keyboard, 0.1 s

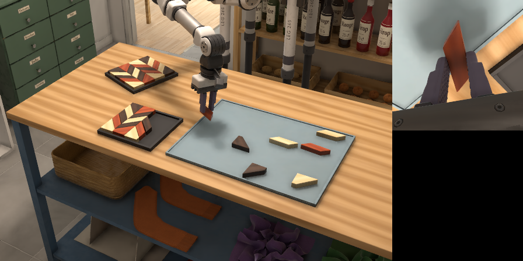R 18 929 1491, -10 99 -6, -86 -11 -51, 23. Base. Camera 1009, -1 56 83, 100 2 0

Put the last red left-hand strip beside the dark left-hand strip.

> a27 w3 e2 j1 x10
